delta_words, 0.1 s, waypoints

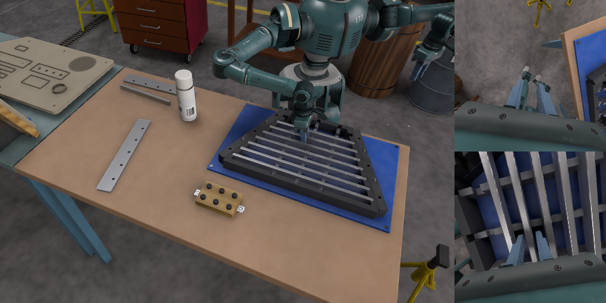R 295 884 843, 18 98 -8, -40 0 -91, 24. L 724 727 1019, 0 100 0, -84 0 -55, 28. Base. Camera 936, 0 75 66, 100 0 0

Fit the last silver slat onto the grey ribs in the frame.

R up 40 tipaway 0 open 4 L right 1 up 1 B500500500
